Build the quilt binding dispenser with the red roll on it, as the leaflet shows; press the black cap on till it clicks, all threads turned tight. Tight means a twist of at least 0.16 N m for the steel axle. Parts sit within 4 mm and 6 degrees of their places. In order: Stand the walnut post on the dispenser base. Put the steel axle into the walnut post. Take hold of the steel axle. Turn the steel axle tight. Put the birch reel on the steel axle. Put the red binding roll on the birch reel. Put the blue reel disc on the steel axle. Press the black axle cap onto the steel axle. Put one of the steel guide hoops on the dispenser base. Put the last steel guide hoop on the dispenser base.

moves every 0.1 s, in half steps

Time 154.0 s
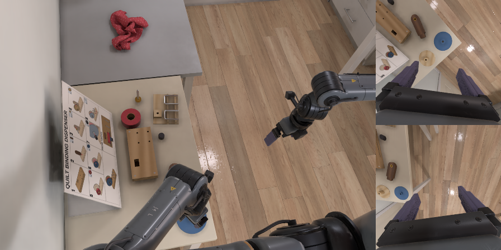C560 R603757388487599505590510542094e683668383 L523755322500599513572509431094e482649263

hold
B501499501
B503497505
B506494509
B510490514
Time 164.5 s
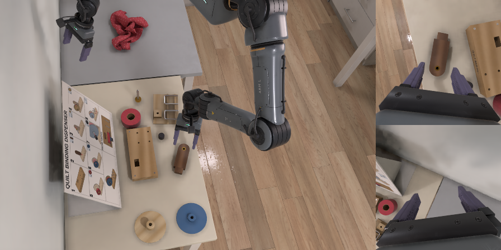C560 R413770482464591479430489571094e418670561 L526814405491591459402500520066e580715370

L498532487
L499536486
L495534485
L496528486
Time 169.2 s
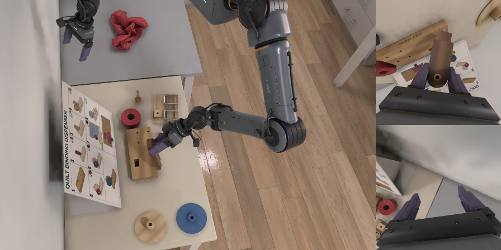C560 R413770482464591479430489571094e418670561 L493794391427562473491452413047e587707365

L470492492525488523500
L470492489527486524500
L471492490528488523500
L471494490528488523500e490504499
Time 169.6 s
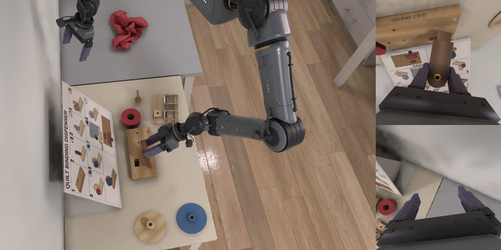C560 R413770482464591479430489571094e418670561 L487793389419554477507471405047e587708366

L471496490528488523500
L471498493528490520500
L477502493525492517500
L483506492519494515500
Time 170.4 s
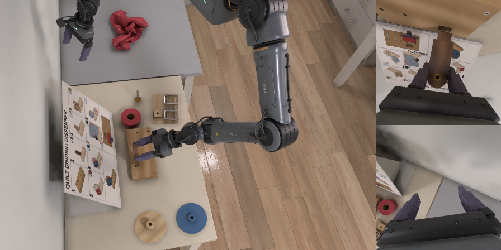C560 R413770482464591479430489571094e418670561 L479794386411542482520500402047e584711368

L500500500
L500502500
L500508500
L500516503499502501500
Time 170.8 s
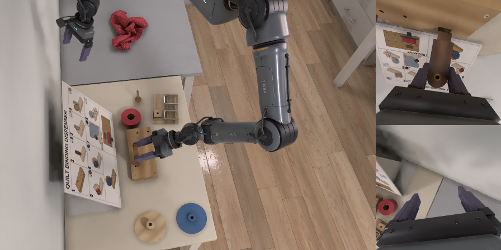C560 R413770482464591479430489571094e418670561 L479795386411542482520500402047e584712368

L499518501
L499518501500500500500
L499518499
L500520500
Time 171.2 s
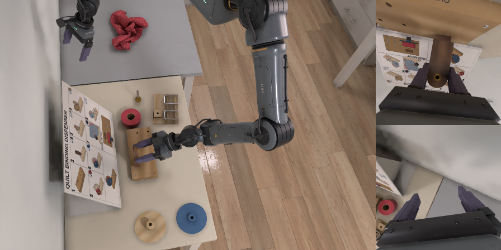C560 R413770482464591479430489571094e418670561 L479799387411542483519500402047e583714370

L500522500
L500520500
L500512500
hold
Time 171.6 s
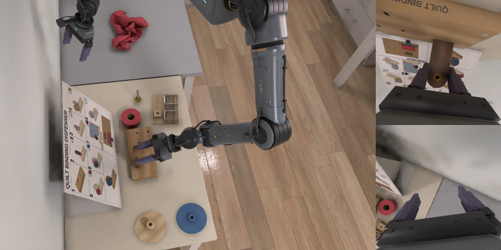C560 R413770482464591479430489571094e418670561 L479802387410541483519500402047e582716372

hold
L500506500500500497517
hold
hold
L500502500500500500500
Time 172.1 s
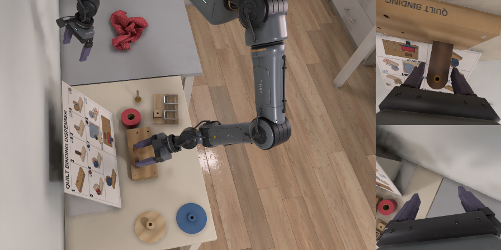C560 R413770482464591479430489571094e418670561 L479803387411542483519500402064e581717372

hold
hold
hold
L513488506504498498500
L526476513512496495500
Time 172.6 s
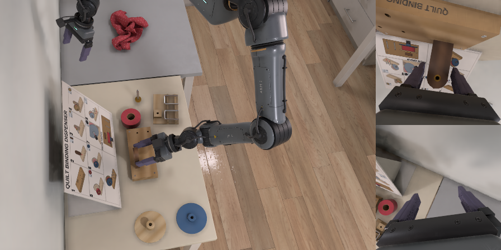C560 R413770482464591479430489571094e418670561 L480802387411542483520502402064e583716372

L531474520519492490500
L528474528525488487500e520470481
L522478541527486484500
L518482546529484483479
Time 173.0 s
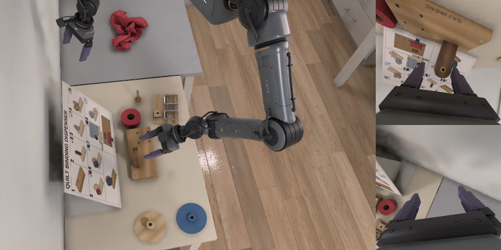C560 R413770482464591478430489571094e418670561 L486796393417553484529516406064e587710368

L513488552529482483500
L507492555526482483500
L502494558526482483500
L499496555526480483500
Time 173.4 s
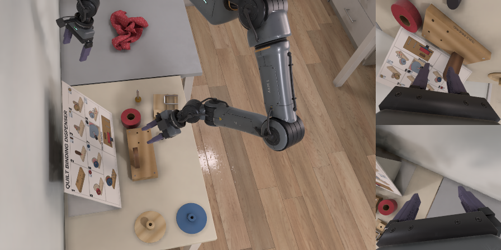C560 R413770482464591479430489571094e418670561 L488794405427567486544531416043e588710369

L497498554526478483500
L495500557525478482500e477522511
L493500556523478480500
L492502554522478482500
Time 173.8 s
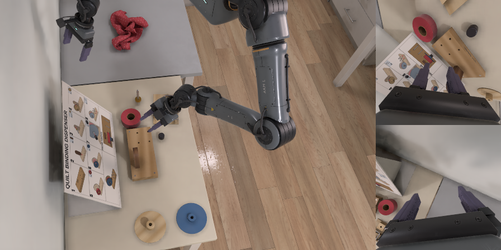C560 R413770482464591479430489571094e418670561 L487794417439578488562538432043e583715372

L493504556522476482500
L490504556522476482500
L487504556520476481500
L489504554517474481500
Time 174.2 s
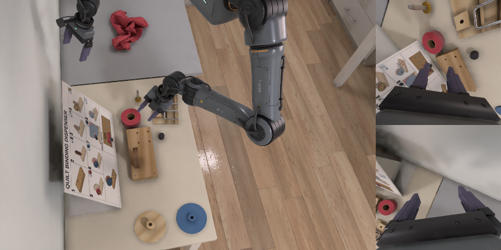C560 R413770482464591479430489571094e418670561 L485795430453588491579538451043e580724380

L489504554517474481500
L487506553516472479500
L487508553513472479500
L486508555513472479500
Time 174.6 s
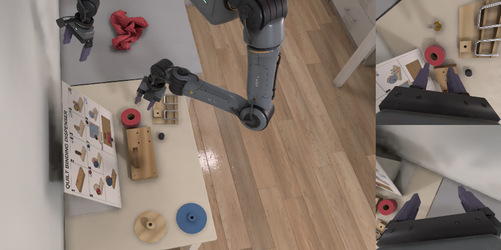C560 R413770482464591479430489571094e418670561 L482796441468594494592529473043e578736401

L487508553513472479500
L487508553512472481500
L486508552509470481500
L483508552507470480500
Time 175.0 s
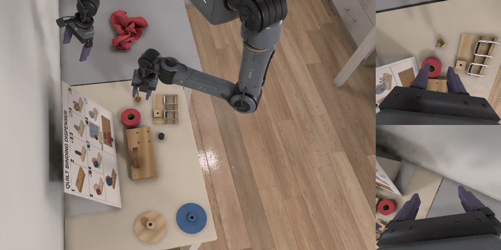C560 R413770482464591479430489571094e418670561 L479798453484599497599516497043e572741420

L483510549507472480500
L485510543506476481500
L489510533502480486500
L494510522501486490500
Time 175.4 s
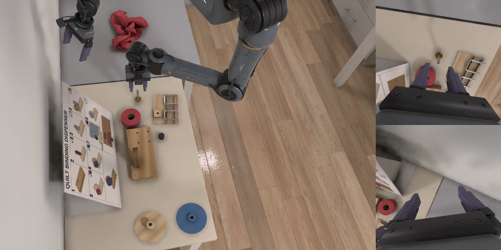C560 R413770482464591479430489571094e418670561 L476800462497600500599503514043e562742431

L498506511
L500502503
hold
hold
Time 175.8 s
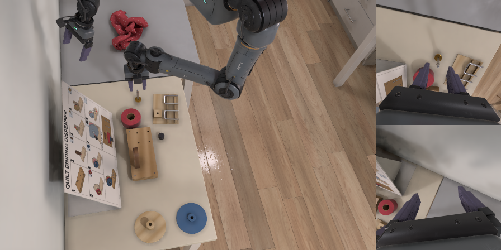C560 R413770482464591479430489571094e418670561 L475801464500600500598500519043e560742433

L500520500500498500500
L500544500
L500562500
L499570499
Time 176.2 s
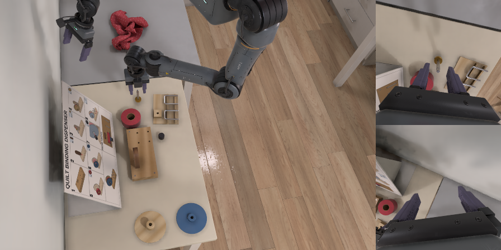C560 R413770482464591479430489571094e418670561 L475809464500600500598500520043e560742433

L499564499
L500550500501500501500
L500536500
L500526500
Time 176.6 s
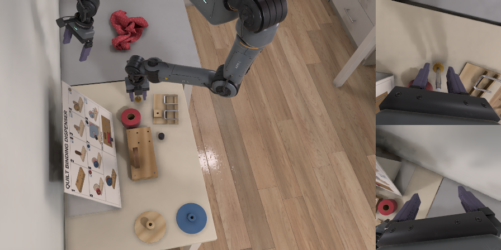C560 R413770482464591479430489571094e418670561 L475821464500600500598500520043e558742435

L500514500
L500504500
hold
L500500500500500500460
L500500500500500500460
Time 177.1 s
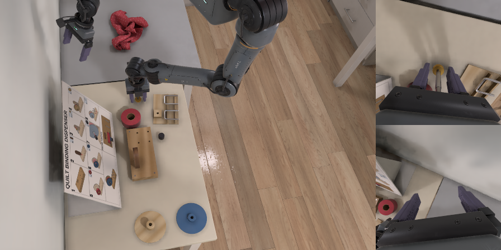C560 R413770482464591479430489571094e418670561 L475823464500600500598500520043e557742435

L500500500500500500460
hold
L500500500500500500472
hold
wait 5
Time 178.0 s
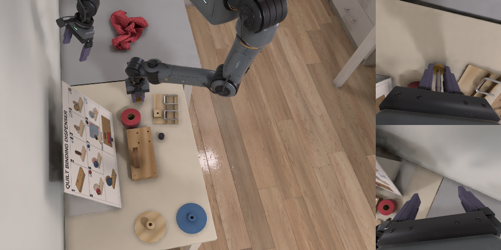C560 R413770482464591479430489571094e418670561 L475823464500600500598500520027e557742435

L500480500
L500456500
L500432500
L500414500
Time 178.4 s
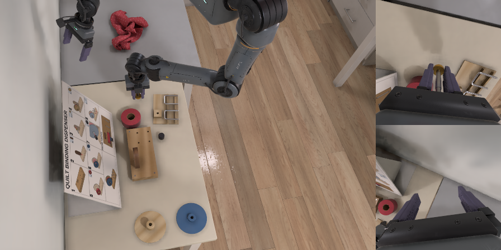C560 R413770482464591479430489571094e418670561 L475814464499600501598500520027e560742434

L499404501
L500404500
L500408500
L500416500500500500500e497500506
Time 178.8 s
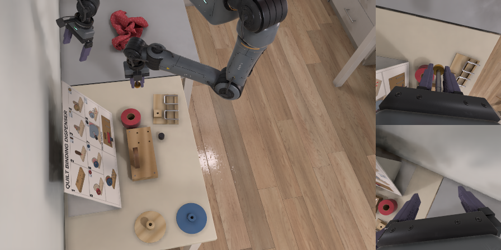C560 R413770482464591478430489571094e418670561 L475793464499600501598501520027e561742432

L499436501
L500458500
L500478500
hold
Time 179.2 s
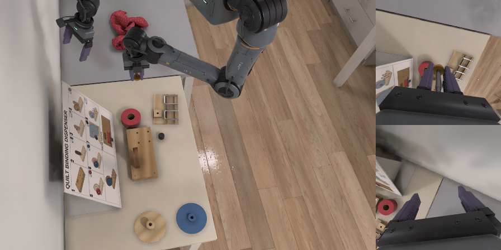C560 R413770482464591479430489571094e418670561 L475783464499600501598501520027e560742433

hold
hold
B500501504
B498505517
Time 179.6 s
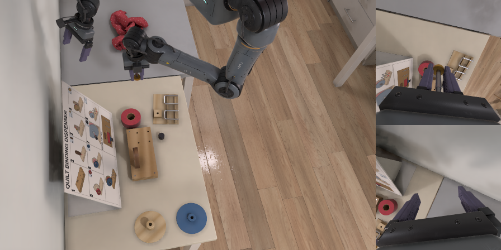C560 R413770481464591478430489570094e418670561 L476783463499600501598501521027e560742433

B497511535
B495515550
L501500496 B494517559
B494518562
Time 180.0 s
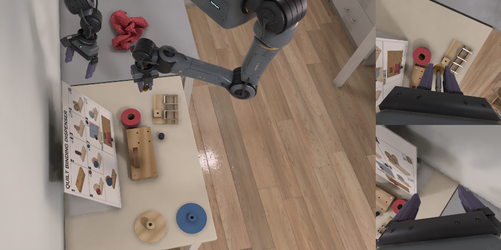C560 R422770457468591473419489558094e414670540 L486783449499600501593500536027e573742433

B494517559
B495514549
B497510533
B499505515
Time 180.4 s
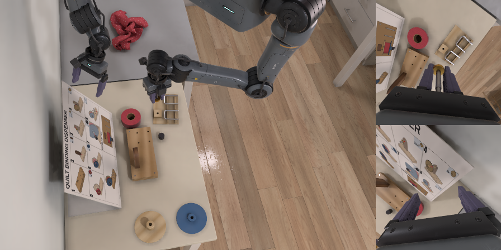C560 R432770438472591469413489547094e413670516 L497783439499600500588501548027e586742435

hold
hold
hold
hold
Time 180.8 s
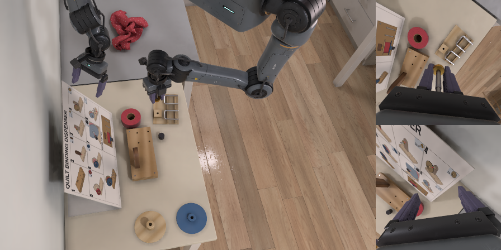C560 R432770438472591469413489547094e413670515 L496783439499600500588501548027e586742435

L499496486499496507500
L497496473499492513500
L497502468498488520500
L494506468496486526500
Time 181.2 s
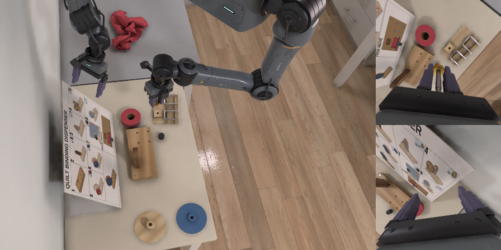C560 R432770438472591469413489547094e413670515 L496783433488599499584511553027e591742433

L494510462496484531500
L492512461498482533500
L494512465499482534500
L491512465499484534500
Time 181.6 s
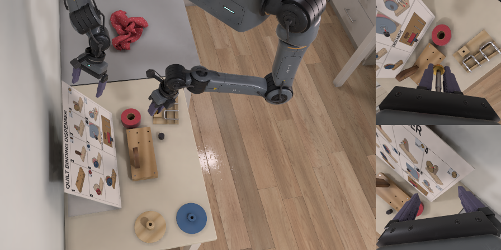C560 R432770438472591469413489547094e413670515 L494786425464593494571531563027e603742430

L494512465502484534500
L492512464502484534500e549492517
L494512465502484534500e545490513
L494512462503484535500e539490516
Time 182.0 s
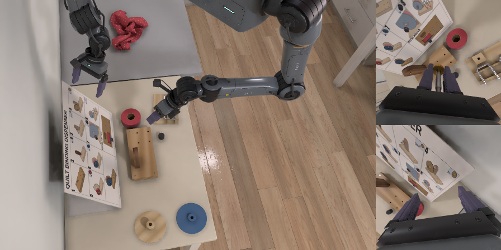C560 R432770438472591469413489547094e413670515 L492788417443581489553546571027e613740433

L494512465506486535500e535490518
L495512466505486534500e528492511
L495512466506486535500
L495512466509488535500
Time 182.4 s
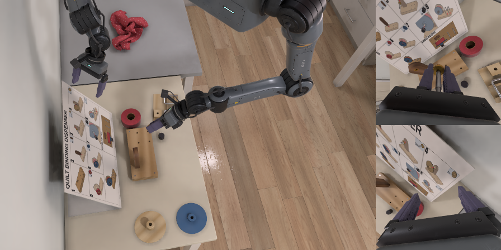C560 R432770438472591469413489547094e413670515 L491791410425564486531554578027e619738436

L494512465507490534500
L495512463507490534500
L495510466509490535500
L495510466510492536500
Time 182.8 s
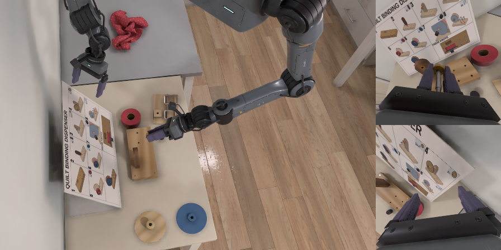C560 R432770438472591469413489547094e413670515 L490794402412544483511554583027e620738436

L494510465510492536500
L495510466509494535500
L494508468510494533500
L494508465512496535500
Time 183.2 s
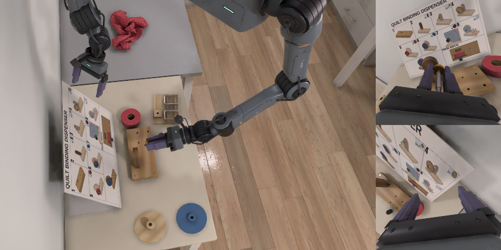C560 R432770438472591469413489547094e413670515 L489796394404521481493548588027e616739434

L494510468510498533500
L494508471510498531500
L493506478508498524500
L492502485505498515500
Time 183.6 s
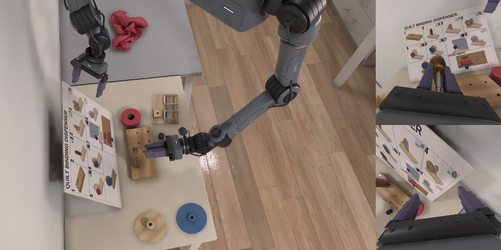C560 R432770438472591469413489547094e413670515 L488798389402501481483539590027e607741430

L494502492502500507500
hold
hold
hold
L494498500
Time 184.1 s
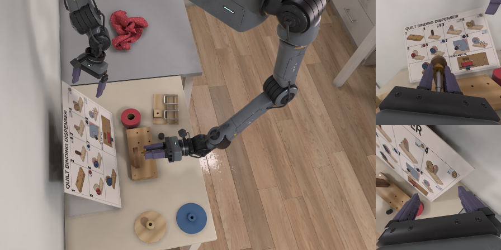C560 R432770438472591469413489547094e413670515 L487798388402500481482538591027e605741428

L490498499501500501500
L487500499
L487500499
hold
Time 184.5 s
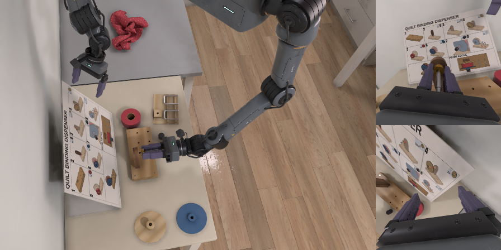C560 R432770438472591469413489547094e413670515 L485798388402499481482538591027e602742428

L496498499
hold
L497500500
L497502500
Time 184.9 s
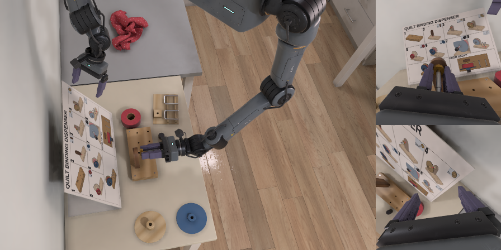C560 R432770438472591469413489547094e413670515 L484797388402499481482538591027e602742428

hold
L497500497
hold
hold
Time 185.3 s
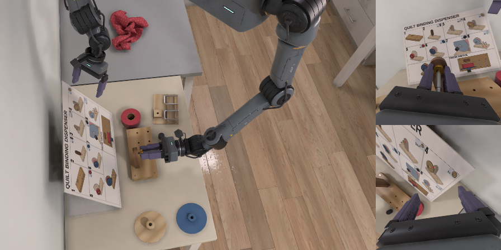C560 R432770438472591469413489547094e413670515 L484798388402499481482538591027e601742428

L499498499
L499498499
L497496500499500501500
L496498499
hold
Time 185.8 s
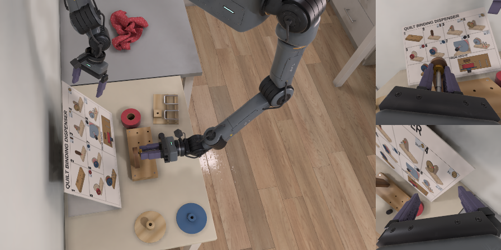C560 R432770438472591469413489547094e413670515 L483797387402499481482538591027e601742428

hold
L497500500
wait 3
L500500500493498499500
L500500500456498492500
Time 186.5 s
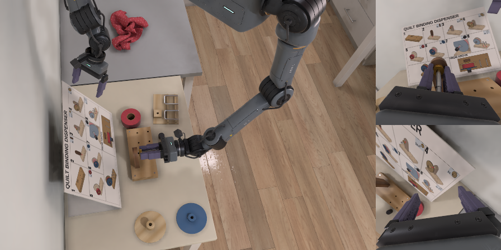C560 R432770438472591469413489547094e413670515 L483798387402499481482540590027e601742427

L499500499417498485500
L499500499401498481500
L499500499398498481500
L497500500397498480500
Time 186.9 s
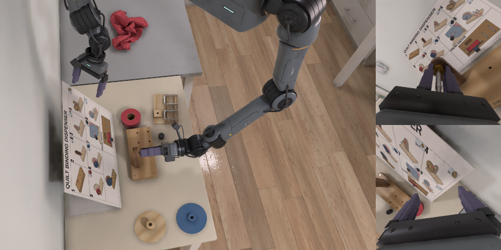C560 R432770438472591469413489547094e413670515 L483798388402499481491590543027e603741423

L497500500403500483500
L497500500441500490500
L499498499480500498500
L500498500
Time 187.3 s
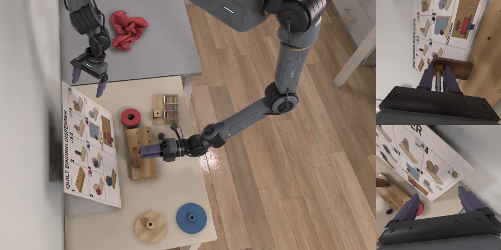C560 R432770438472591469413489547094e413670515 L483798388402499481500600498027e604740419

L503500500
L506500500
L506500503
hold
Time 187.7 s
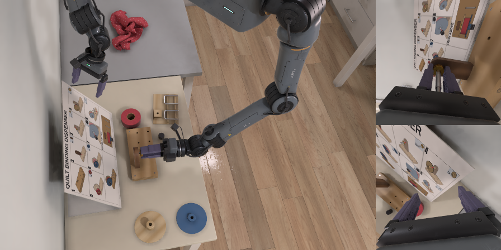C560 R432770438472591469413489547094e413670515 L484798388402498481499600498027e604740419

L504500501
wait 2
L499500499
L494500497494498497500
L496500499457498491500
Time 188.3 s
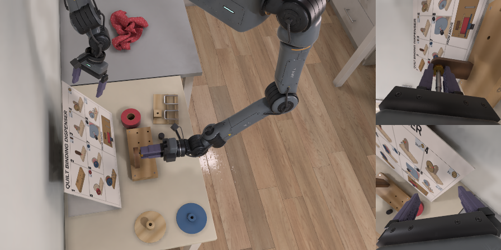C560 R432770438472591469413489547094e413670515 L484798387402499481500600496027e604740419

L496498502417500485500
L497498500400500483500
L499500499397500483500
L499500499397498483500
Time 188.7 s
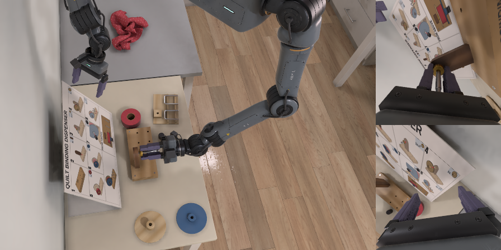C560 R432770438472591469413489547094e413670515 L484798388402499481512573433027e604739414

L499500499397498480500
L497500500397500480500
L499500499398500481500e484492470
L499500499398498481500
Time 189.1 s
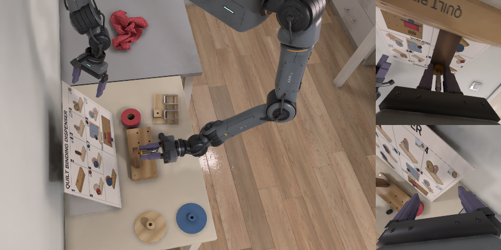C560 R432770438472591469413489547094e413670515 L483798387402499481519502402027e601738408

L500500500397498480500
L500500500397498480500
L499500499397500480500
L497500500397500480500
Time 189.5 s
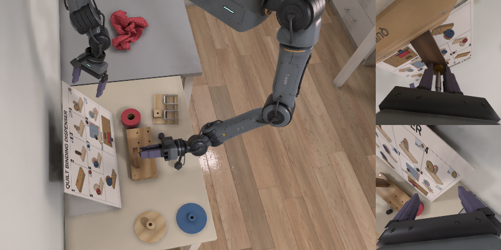C560 R432770438472591469413489547094e413670515 L483798387402499481514430430027e598736403

L499498499398498481500
L499498499397498483500
L499498499396500482500e472494483
L499498499397500483500
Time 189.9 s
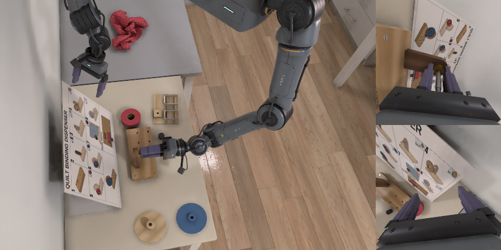C560 R432770438472591469413489547094e413670515 L484798387402500481500400501027e594735399

L497498500397498483500
L497498500397498483500
L497498500398498481500
L499498499398500481500
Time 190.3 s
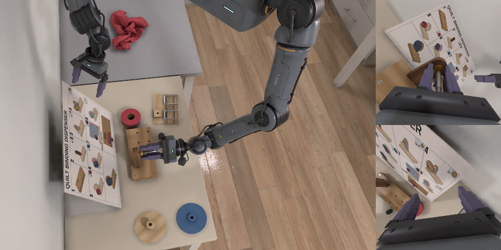C560 R432770438472591469413489547094e413670515 L483798387402500480486431571027e589734397

L500500500396500482500
L500500500396500482500
L499498501398500481500e474494490
L499498499398498481500
